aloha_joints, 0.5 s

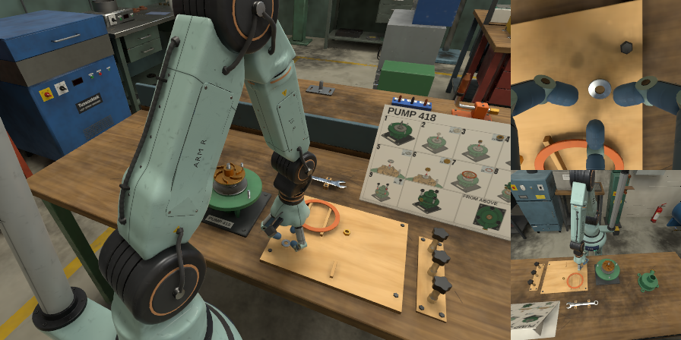R joints 18 18 136 8 19 -76, 300 -106 22, 0 0 -100, 63 78 0, 35, tips 0 -26 132, 22 13 132, -22 12 132. Torso joints 273. Base. Camera -199 -261 653, 71 35 -61, 43 -90 -2
[0.317, 0.310, 2.368, 0.138, 0.333, -1.335, 0.25, 0.000, -0.026, 0.132, 0.022, 0.013, 0.132, -0.022, 0.012, 0.132, 0.273, 0.000, 0.000, 0.000]

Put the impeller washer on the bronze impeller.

[0.314, 0.328, 2.369, 0.143, 0.315, -1.359, 0.25, 0.000, -0.026, 0.132, 0.022, 0.013, 0.132, -0.023, 0.012, 0.132, 0.273, 0.000, 0.000, 0.000]
